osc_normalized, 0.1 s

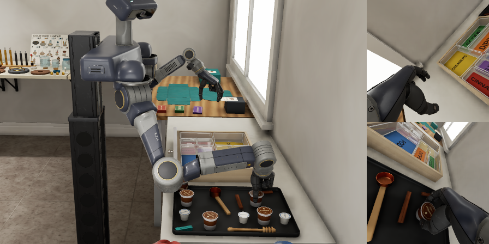R 511 -259 822, 0 0 -100, 26 97 0, 36, tips 15 21 124, 24 71 125, 6 72 125, -10 40 62, -21 40 56. L 398 421 982, 0 0 -100, -97 26 0, 70, tips 15 -4 124, 24 -89 126, 6 -89 125, -10 -40 66, -21 -39 60. Base. Camera 211 -1525 1531, 3 94 -33, 100 -2 2

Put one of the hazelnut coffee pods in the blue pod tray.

[-0.001, 0.001, 0.006, 0.000, 0.000, 0.000, 0.55, 0.000, 0.000, 0.000, 0.000, 0.000, 0.000, 0.000, 0.000, 0.000, 0.000, 0.000, 0.000, 0.000, 0.000, 0.000, 0.000, 0.000, 0.000, 0.000, 0.000, 0.000, -0.47, 0.000, 0.000, 0.000, 0.000, 0.000, 0.000, 0.000, 0.000, 0.000, 0.000, 0.000, 0.000, 0.000, 0.000, 0.000, 0.000, 0.000, 0.000]
